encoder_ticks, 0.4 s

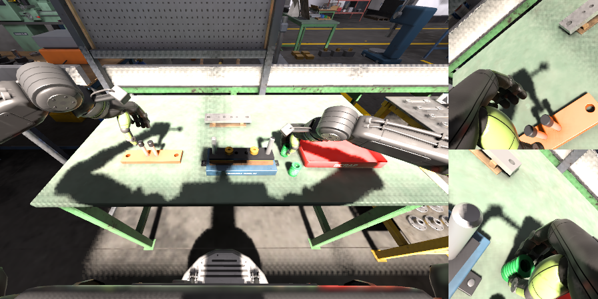R joints 89 63 -90 121 58 -68 59, 477 -232 36, 0 0 -100, 100 9 0, 23, tips 16 28 124, 21 66 126, 4 64 125, -12 59 122, -28 62 110. L joints 97 71 -80 121 75 -75 50, 459 268 128, 0 -7 -100, -100 5 0, 66, tips 15 -6 124, 21 -87 126, 4 -87 125, -12 -88 122, -28 -89 109. Torso joints 329. Base. Head 0 48. Camera 101 0 446, 67 0 -74, 0 -100 0
3065,2768,1020,3428,2707,1270,2723,23,16,28,124,21,66,126,4,64,125,-12,59,122,-28,62,110,3148,2854,1136,3421,2904,1195,2618,66,15,-6,124,21,-87,126,4,-87,125,-12,-88,122,-28,-89,109,329,0,0,2048,2049,2593

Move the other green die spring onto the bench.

3060,2766,1021,3427,2703,1272,2723,8,17,43,120,21,56,123,5,60,124,-12,59,122,-28,62,110,3148,2854,1136,3421,2904,1195,2618,66,15,-7,124,21,-87,126,4,-88,125,-12,-87,122,-27,-89,109,329,0,0,2048,2048,2592
